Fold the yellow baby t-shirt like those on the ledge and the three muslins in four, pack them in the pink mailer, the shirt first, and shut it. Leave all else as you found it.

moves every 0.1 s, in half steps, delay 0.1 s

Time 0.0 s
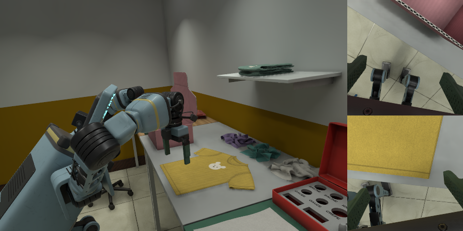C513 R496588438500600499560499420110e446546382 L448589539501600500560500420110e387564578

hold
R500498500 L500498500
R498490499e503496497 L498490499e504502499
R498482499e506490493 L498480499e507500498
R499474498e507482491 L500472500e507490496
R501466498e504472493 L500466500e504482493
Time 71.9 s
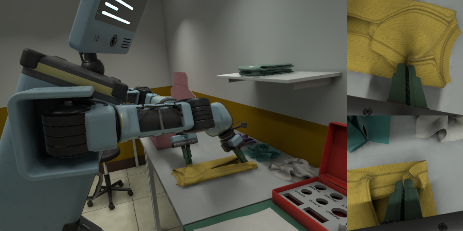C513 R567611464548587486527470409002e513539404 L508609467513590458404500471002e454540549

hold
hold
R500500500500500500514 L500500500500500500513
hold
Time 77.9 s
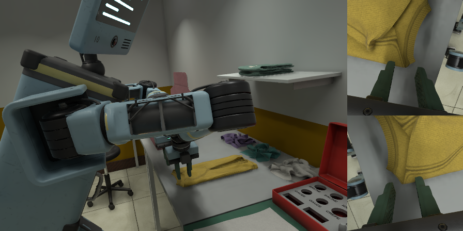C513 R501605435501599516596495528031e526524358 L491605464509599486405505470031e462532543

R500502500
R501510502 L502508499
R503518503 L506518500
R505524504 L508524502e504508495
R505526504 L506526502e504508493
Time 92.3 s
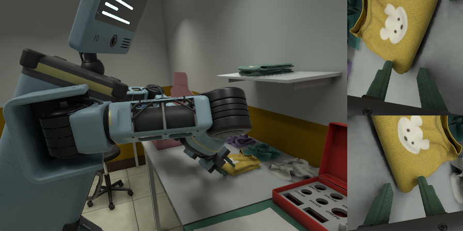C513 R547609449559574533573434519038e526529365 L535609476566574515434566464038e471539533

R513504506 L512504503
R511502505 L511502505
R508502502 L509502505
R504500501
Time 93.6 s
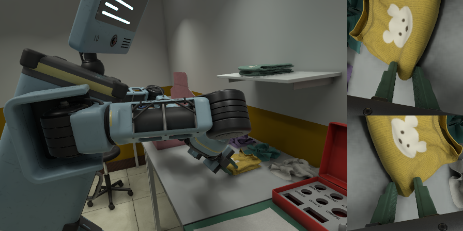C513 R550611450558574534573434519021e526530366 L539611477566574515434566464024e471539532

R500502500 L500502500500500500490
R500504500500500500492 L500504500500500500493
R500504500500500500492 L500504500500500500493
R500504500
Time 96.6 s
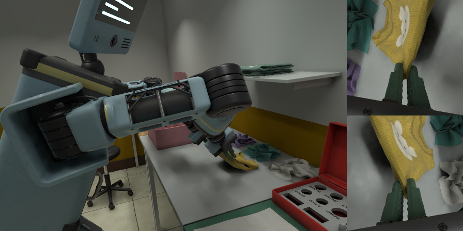C513 R550597450547583531580445523008e526516364 L539597477556582510425555462008e470528535

R490464499498500506500 L494464500498502506500
R490460499498500508500 L490460499496502505500
R488454499498500508500 L488454499496504507500
R484450498498500508500e491464495 L486450498498504508500e490464506
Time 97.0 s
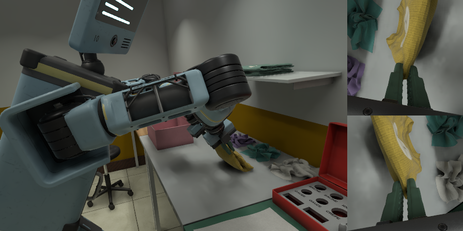C513 R549589450544585529582449524008e525511363 L538589477553585508423551462008e469523536

R482446499496502507500 L485446500498502508500e491460504
R479442500496500507500 L481446501497502510500
R477442502497500510500 L479444502497504510500
R475438501497502510500 L477438502497504510500
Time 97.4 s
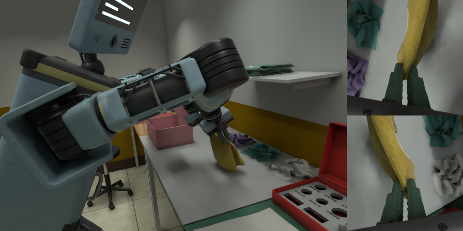C513 R545578450539588527585454525008e523504362 L534578477547588505419546463008e466516538

R470436502497502510500e485460500 L472434503497504510500
R462430508497502510500 L466430509497506510500
R454426516495502509500 L460428518497506510500
R450428523495502509500 L454428524497504510500
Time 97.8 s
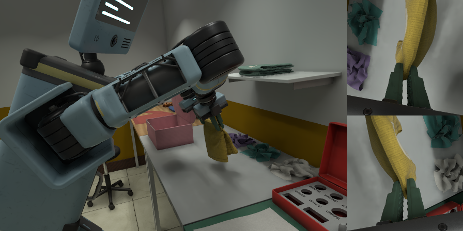C513 R539564450534591525589461524008e520496361 L529563478542591501415539465008e461509541

R449432527497502510500 L453432528497504510500e453468528
R450440530497502510500 L454440531498506508500
R456450531498502508500 L458450532498506508500
R462462533498502506500 L464462533498502508500
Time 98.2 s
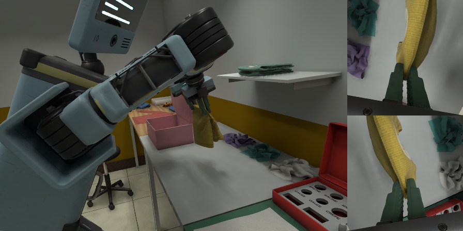C513 R528549456528594522591467524008e516489367 L519549483536593498411533467008e452503546

R468470535498500506500e483482537 L469470535498500506500
R471476536 L474478534
R476480535499500502500 L476480535499502502500
R478484533499500502500 L476484533499502504500
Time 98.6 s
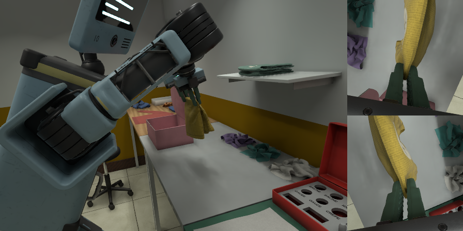C513 R520542463524595521593471524008e513485375 L512542491532595496410529468008e444502551

R481488532 L481490532
R484492527499500502500 L484494527
R488496522 L488494522
R492498512 L492496512e486496504
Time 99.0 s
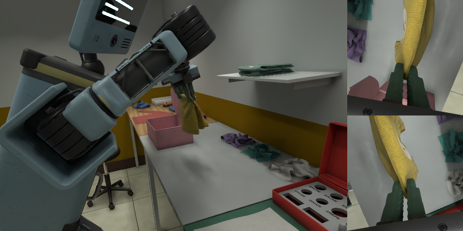C513 R516539470523595520593472524008e511484382 L507539497531595495409528469008e438504554

R498500506 L498500506499500502500
hold
L500502500
hold
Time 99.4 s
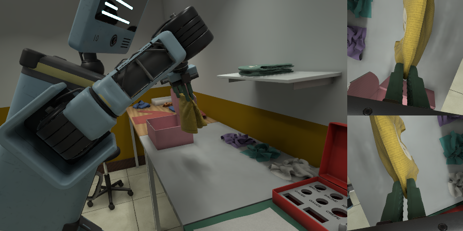C513 R515539472523595520593473524008e510484384 L506539499530595495409527469008e436504555

hold
hold
hold
hold
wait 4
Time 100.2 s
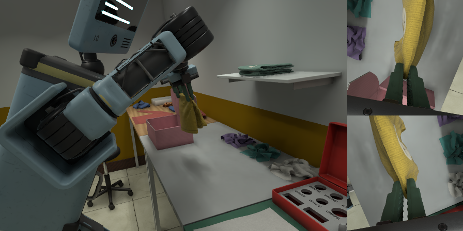C513 R515539472523595520593472524008e510484384 L506539499530595495409527469008e436504555

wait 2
B500503500
B500506500
B500510500
B500513500
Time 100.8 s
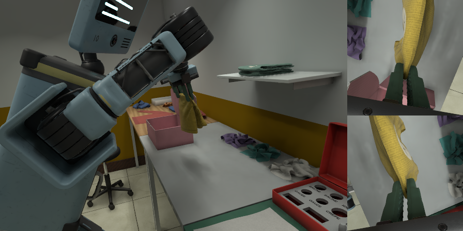C513 R515539473523595520593472524008e510484385 L506539500530595495409527469008e435504556

B500517500
B500520500
B500523500
B500526500
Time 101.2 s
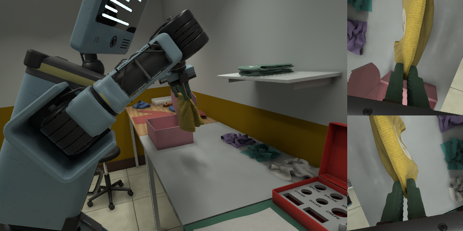C513 R513539479523595520593473524008e508484391 L504539507530595495409527469008e433504563

B500529499
B499531499
B499533500
B500535500
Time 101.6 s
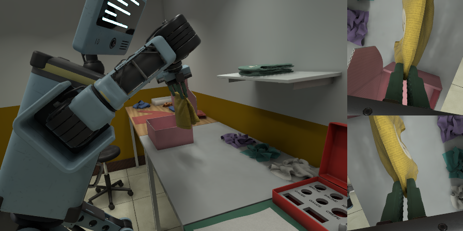C513 R509539491523595520593473524008e504484403 L500539518530595495409527469008e430504574

B500536500
B500537500
B500538500
B500539499
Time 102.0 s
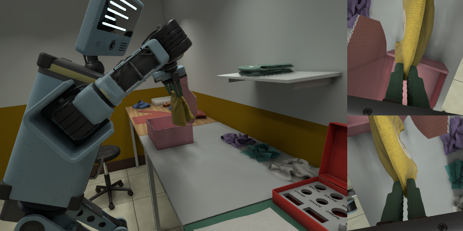C513 R505539506523595520593473524008e499484418 L496539533530595495409527469008e425504589

B500540499
R500500500 B500540500
B499539500
B499538500
